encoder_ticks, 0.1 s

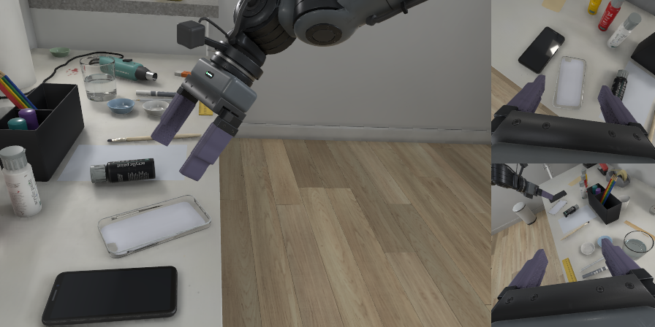R joints 27 51 -49 101 -46 10 -138, 446 -107 253, 14 84 -53, 96 -24 -12, 94. L joints -11 56 -34 107 7 -54 -101, 408 405 118, 55 28 -79, 46 -89 0, 92. Torso joints 728. Base. Camera 364 861 374, -9 -85 -51, -100 7 7
2361,2623,1488,3199,1524,2164,482,94,1921,2683,1657,3266,2122,1428,901,92,728,0,0,2048

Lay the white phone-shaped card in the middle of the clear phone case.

done
